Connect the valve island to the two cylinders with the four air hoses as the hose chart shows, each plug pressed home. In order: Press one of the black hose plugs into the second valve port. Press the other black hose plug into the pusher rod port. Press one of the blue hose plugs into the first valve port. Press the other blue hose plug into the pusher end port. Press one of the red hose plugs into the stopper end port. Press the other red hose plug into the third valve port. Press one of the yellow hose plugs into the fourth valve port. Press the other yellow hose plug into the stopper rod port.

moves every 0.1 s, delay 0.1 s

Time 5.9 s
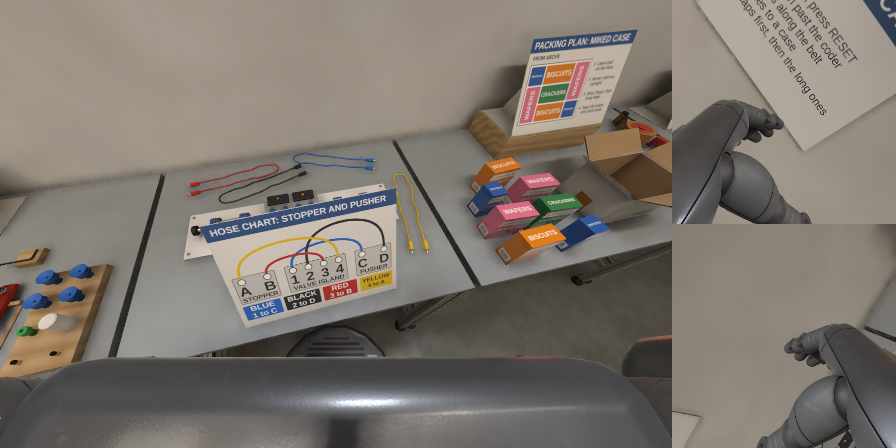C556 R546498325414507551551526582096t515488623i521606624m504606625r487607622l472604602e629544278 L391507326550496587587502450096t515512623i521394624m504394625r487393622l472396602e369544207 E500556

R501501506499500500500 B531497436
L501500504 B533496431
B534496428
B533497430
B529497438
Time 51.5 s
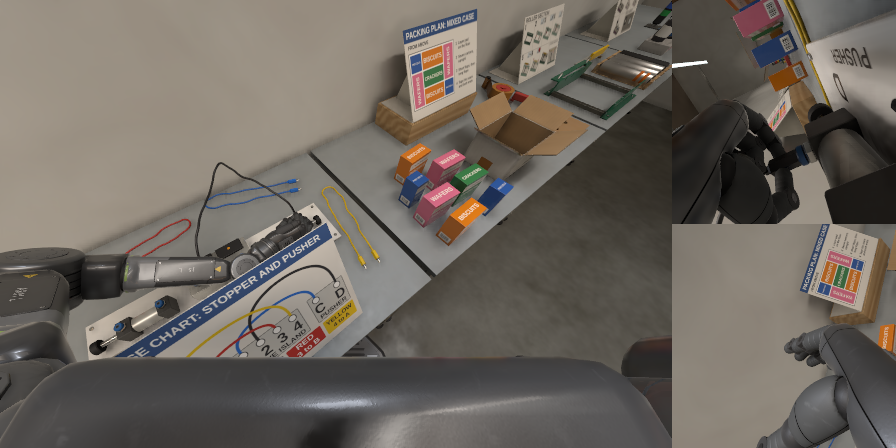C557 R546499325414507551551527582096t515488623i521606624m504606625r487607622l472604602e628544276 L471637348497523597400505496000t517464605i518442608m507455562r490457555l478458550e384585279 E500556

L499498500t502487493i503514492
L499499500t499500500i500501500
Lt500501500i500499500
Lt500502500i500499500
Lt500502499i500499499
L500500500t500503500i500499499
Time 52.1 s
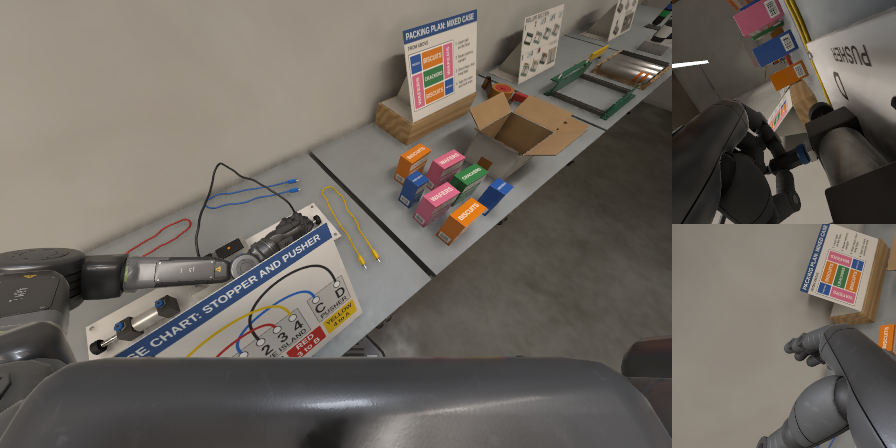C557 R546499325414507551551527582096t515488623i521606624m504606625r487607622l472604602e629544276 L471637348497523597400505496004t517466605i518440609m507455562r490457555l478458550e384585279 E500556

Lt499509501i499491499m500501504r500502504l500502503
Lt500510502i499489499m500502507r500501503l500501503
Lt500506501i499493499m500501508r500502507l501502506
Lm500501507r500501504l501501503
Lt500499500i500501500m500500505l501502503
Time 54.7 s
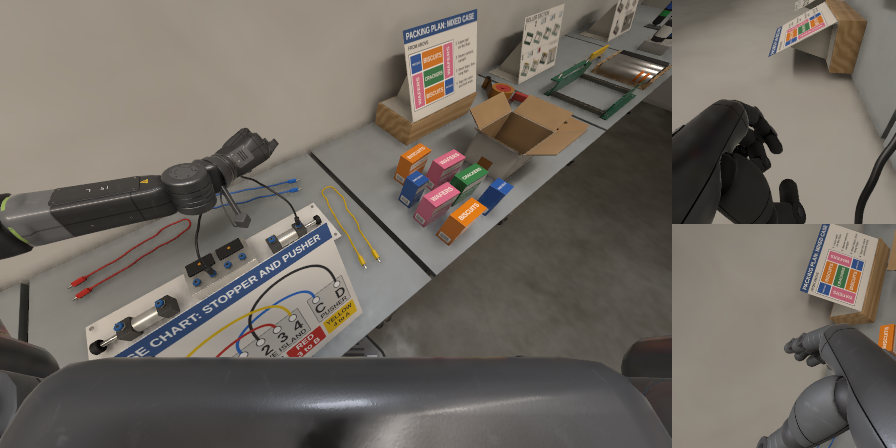C557 R546499325414507551551527582096t515488623i521606624m504606625r487607622l472604602e629544276 L450593367480558579420536453015t517475606i517432607m506457574r490459566l479461559e374556278 E500556

L501500529490489487500
L503506528490489487500
L505511525491488487500
L506517522490488487500
L506521518490488487500
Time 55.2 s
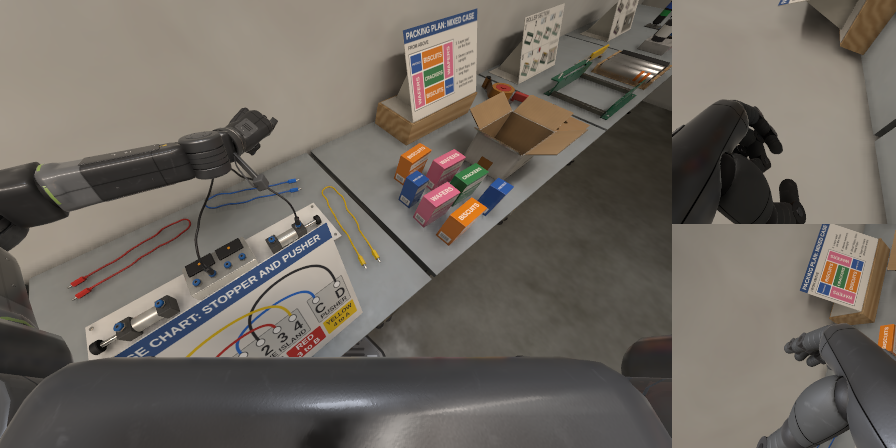C557 R546499325414507551551527582096t515488623i521606624m504606625r487607622l472604602e628544276 L451595381481575564441543432015t517475606i517432607m506457574r490459566l479461559e382556289 E500556

L505523515490488487500
L505525512491489487500e515510513
L505527510491489487500
L505528508491488487500
L505528506490488487500
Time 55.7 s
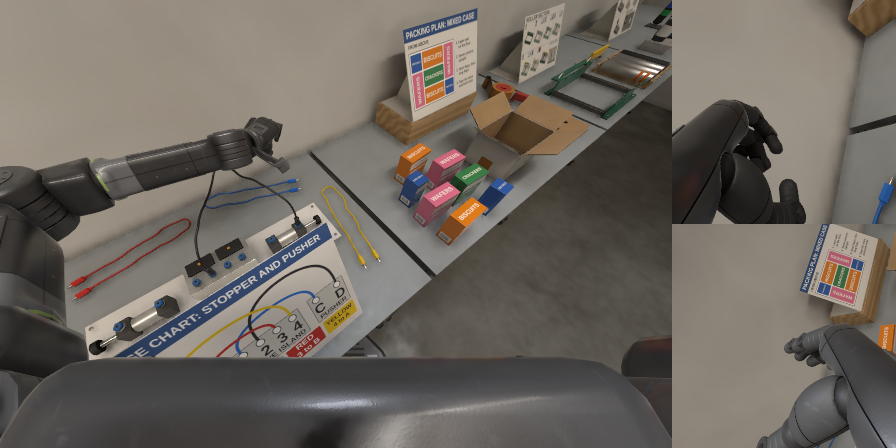C557 R546498325414507551551527582096t515488623i521606624m504606625r487607622l472604602e628544276 L454608389489588546466540415015t517475606i517432607m506457574r490459566l479461559e390561296 E500556

L504528504490489488500
L504528503490489488500
L504529502491488487500
L503528501491488487500
L502529500491488487500e511512503
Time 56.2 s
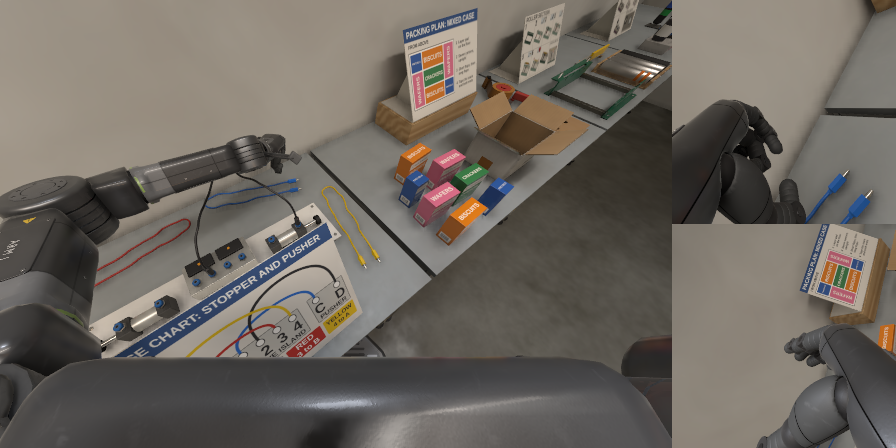C557 R546498325414507551551527582096t515488623i521606624m504606625r487607622l472604602e628544276 L457622390500595530491530405015t517475606i517432607m506457574r490459566l479461559e397570300 E500556

L503528499490489487500
L502529498490489487500
L502529498490488487500
L502529497491488487500
L503527497493491489500
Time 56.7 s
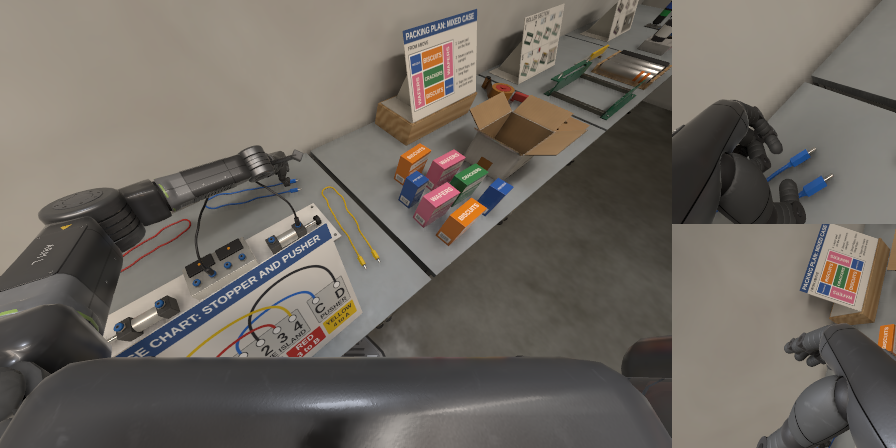C557 R546499325414507551551527582096t515488623i521606624m504606625r487607622l472604602e628544275 L459639390520597514518510402015t517475606i517432607m506457574r490459566l479461559e402577301 E500556

L501525497495494494500
L501518498498497497500
L500509498
L499501499500500500500
hold
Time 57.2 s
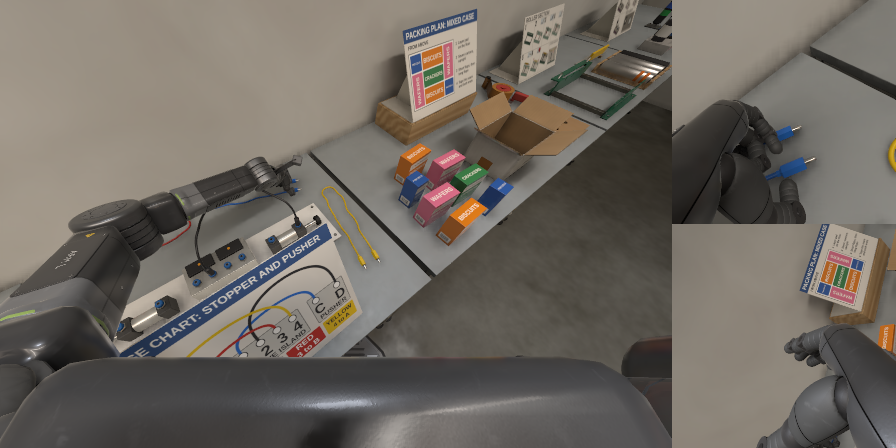C557 R546499325414507551551527582096t515488623i521606624m504606625r487607622l472604602e628544275 L460650389530595509528500404015t517475606i517432607m506457574r490459566l479461559e406583300 E500556

hold
L500499499
L500501500
L500507503
L499513505500499500500e509504504
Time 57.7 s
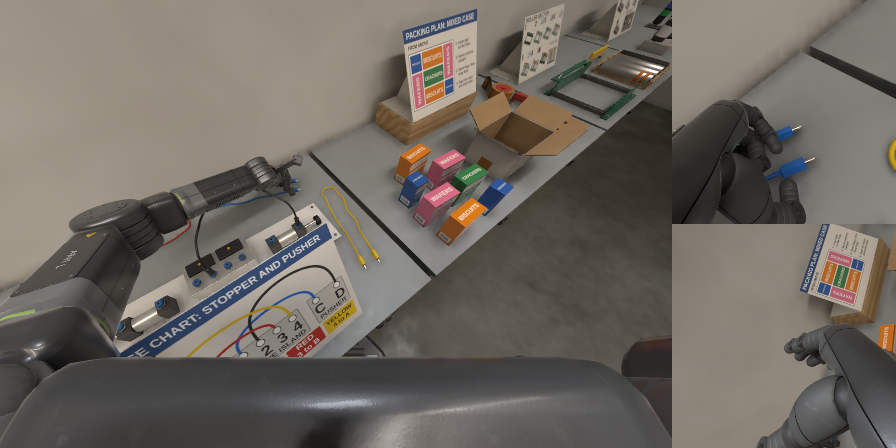C557 R546499325414507551551527582096t515488623i521606624m504606625r487607622l472604602e628544275 L460650389530595508528500404015t517475606i517432607m506457574r490459566l479461559e406583300 E500556

L499516504e510505503
L499515503501498500500e509506502
L500514501
L499513499
L500510499
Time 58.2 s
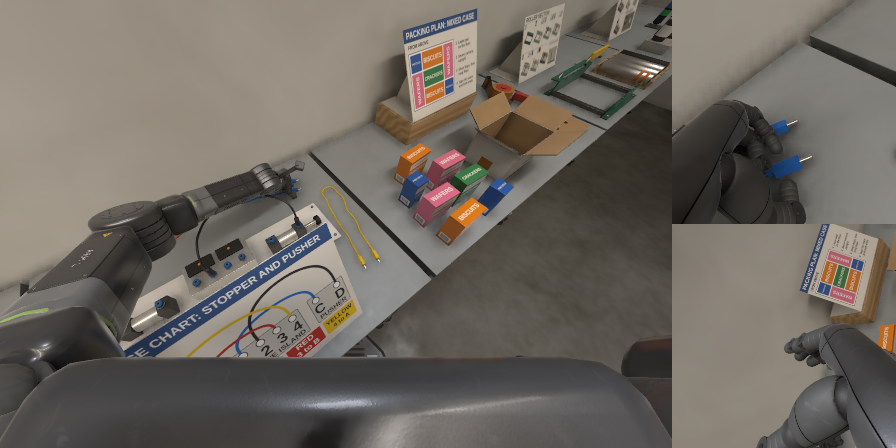C557 R546499325414507551551527582096t515488623i521606624m504606625r487607622l472604602e628544275 L460658391529595509530500405015t517475606i517432607m506457574r490459566l479461559e411586301 E500556

L500506499
L499503499
hold
hold
hold
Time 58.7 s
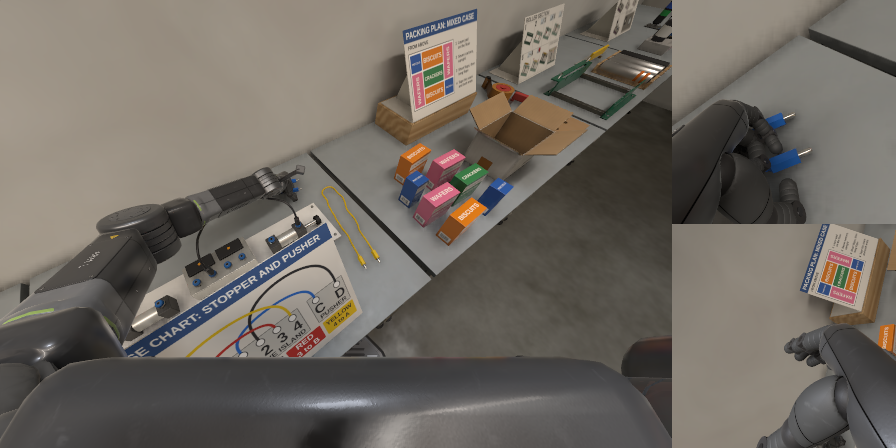C557 R546499325414507551551527582096t515488623i521606624m504606625r487607622l472604602e628544276 L460660391530595510530500405015t517474606i517432607m506457574r490459566l479461559e412587302 E500556

Lt500498501i500502500
Lt500496501i500505501
L499501499
Lt500496500i500505500
Li501505500
